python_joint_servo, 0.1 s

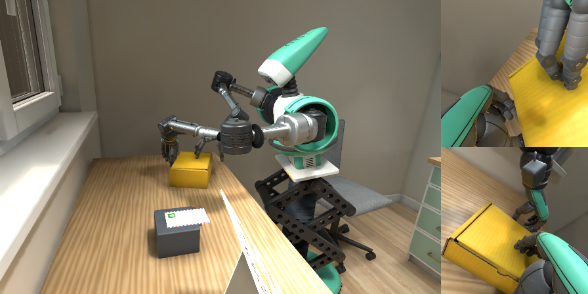R joints 124 21 -107 131 63 -90 121, 407 6 93, 7 -1 -100, 98 -16 7, 94, tips 15 -8 124, 21 101 126, 4 101 126, -12 102 122, -28 101 104. L joints 100 27 -92 79 113 -56 -50, 569 -18 60, 8 -1 -100, 3 100 -1, 31, tips 15 -24 125, 21 -70 126, 4 -70 125, -12 -71 121, -27 -72 109. Torso joints 164. Base. Camera 467 1101 495, -9 -95 -31, -100 8 5
right.servo_j([2.171, 0.359, -1.876, 2.282, 1.091, -1.569, 2.117])
right.gripper.move(0.094)
right.move_thumb(0.015, -0.008, 0.124)
right.move_index(0.021, 0.101, 0.126)
right.move_middle(0.004, 0.101, 0.126)
right.move_ring(-0.012, 0.102, 0.122)
right.move_little(-0.028, 0.101, 0.104)
left.servo_j([1.751, 0.476, -1.611, 1.385, 1.964, -0.974, -0.867])
left.gripper.move(0.031)
left.move_thumb(0.015, -0.024, 0.125)
left.move_index(0.021, -0.070, 0.126)
left.move_middle(0.004, -0.070, 0.125)
left.move_ring(-0.012, -0.071, 0.121)
left.move_little(-0.027, -0.072, 0.109)
torso.move(0.164)
base.move(0.000, 0.000, 0.000)

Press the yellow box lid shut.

right.servo_j([2.157, 0.354, -1.888, 2.281, 1.076, -1.565, 2.127])
right.gripper.move(0.092)
right.move_index(0.020, 0.101, 0.126)
right.move_middle(0.004, 0.099, 0.126)
left.move_thumb(0.016, -0.024, 0.125)
left.move_ring(-0.012, -0.070, 0.121)
left.move_little(-0.027, -0.073, 0.109)
